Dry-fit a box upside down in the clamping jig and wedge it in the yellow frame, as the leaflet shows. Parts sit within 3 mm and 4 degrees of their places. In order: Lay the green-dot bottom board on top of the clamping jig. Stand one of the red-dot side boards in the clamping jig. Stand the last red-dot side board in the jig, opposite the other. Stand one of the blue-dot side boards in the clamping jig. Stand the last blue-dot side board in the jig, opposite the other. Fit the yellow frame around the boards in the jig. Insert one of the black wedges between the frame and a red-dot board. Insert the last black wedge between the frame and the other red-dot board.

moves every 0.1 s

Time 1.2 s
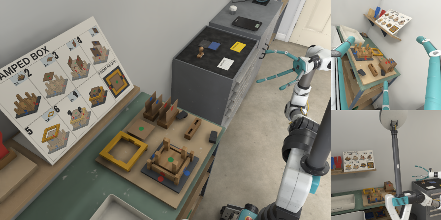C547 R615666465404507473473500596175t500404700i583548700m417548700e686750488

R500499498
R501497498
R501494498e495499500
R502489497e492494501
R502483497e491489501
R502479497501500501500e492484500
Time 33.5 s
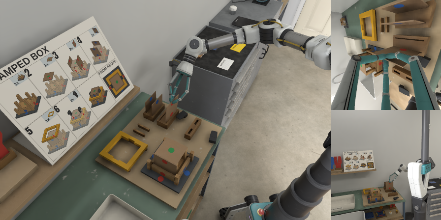C547 R510712470462571441575561525000t500497698i504503699m493504699e626646518

R504453490502515498500
R505466486502521497500
R505475481502524497500
R505482477501525497500
R505487472501525498500
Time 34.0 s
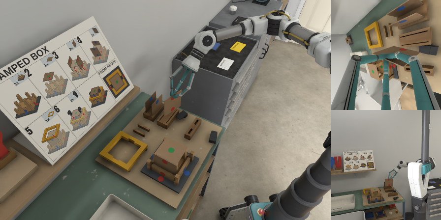C547 R511700465449574456582558503000t500497698i504503699m493504699e633637522

R505491467501526498500
R504492464501526498500
R504494460501526498500
R504495458501526499500e474495490
R504496456501526500500
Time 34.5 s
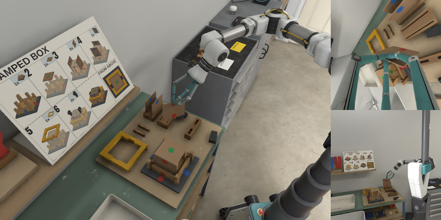C547 R512698451439576477579556475000t500497698i504503699m493504699e628634521

R504496455501527500500
R505496455500527501500
R505497455500527501500
R506497455500527502500
R508498456500527502500
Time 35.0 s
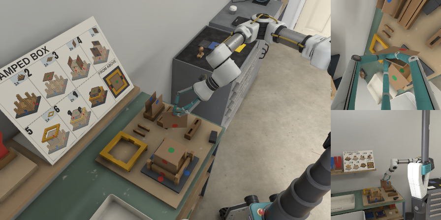C547 R513698435434575501564557449000t500497698i504503699m493504699e610636511

R510500457500527503500
R511502459500527503500e449509450
R510504460500526503500
R509507462500525503500
R508509465501523503500e462511446
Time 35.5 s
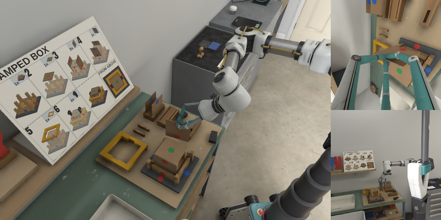C547 R516700421436573524540559429000t500497698i504503699m493504699e589640490

R508510470501520503500e469506452
R506507478501515503500e478500464
R504504487e488497480
hold
hold
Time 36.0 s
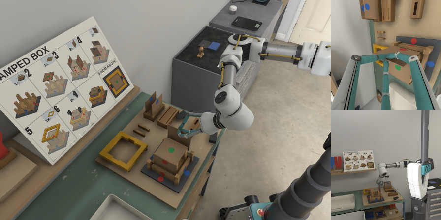C547 R518702414439571535526560425000t500497698i504503699m493504699e580641476

hold
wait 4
R500499499
hold
hold
hold
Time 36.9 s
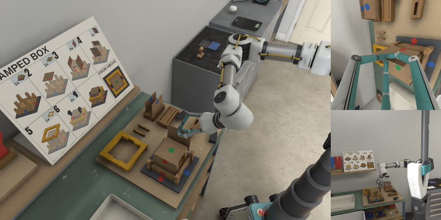C547 R518702415439571535526560425000t500497698i504503699m493504699e580641476

R499506496498500500500
R497514494496499500500
R496519493
R498519495497499499500
R500518496
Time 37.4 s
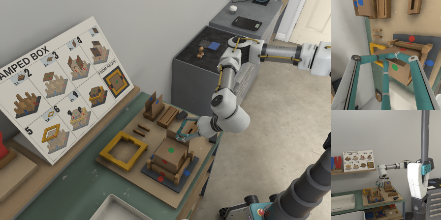C547 R516708413439573532527557423000t500497698i504503699m493504699e580644476

R500518498
R501519498501500500500
R500518498
R501512498
R501506498501500500500
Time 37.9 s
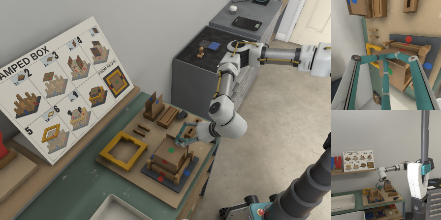C547 R516716412439573532527557423000t500497698i504503699m493504699e580648475

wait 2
R501499499
hold
R501498499t500512495i483490492m517490492
R501497499t500499500i500500501m500500501
R501496499i501500500m499500500
